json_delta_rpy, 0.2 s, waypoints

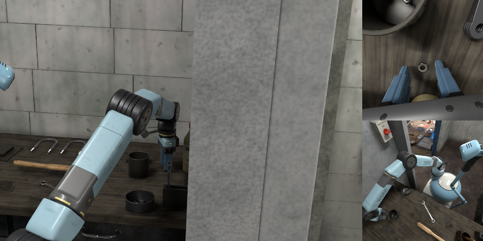R 400 791 30, 0 0 -100, -38 93 0, 44. Camera 617 -1080 887, -8 94 -34, 99 10 3

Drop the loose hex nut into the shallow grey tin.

{"arm": {"position": {"x": 1.3, "y": 0.5, "z": -13.3}, "rotation": {"roll": 0.1, "pitch": -0.1, "yaw": 0.0}, "grip": 0.34}}
